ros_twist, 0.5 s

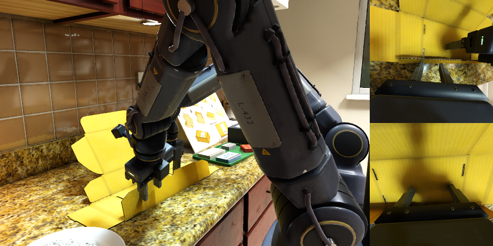R 492 -3 15, 6 0 -100, -6 -100 0, 90. L 437 131 54, 33 -37 -87, -13 -93 34, 39. Base. Camera 5 635 341, 54 -82 -19, -84 -54 -2

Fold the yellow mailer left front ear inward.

right_twist: {linear: {x: -0.001, y: 0.000, z: 0.000}, angular: {x: 0.00, y: 0.00, z: 0.00}}
right_gripper: {position: 0.090}
left_twist: {linear: {x: -0.020, y: 0.117, z: -0.040}, angular: {x: 0.19, y: -0.02, z: 0.14}}
left_gripper: {position: 0.000}
cmd_vel: {linear: {x: 0.000, y: 0.000}, angular: {z: 0.000}}
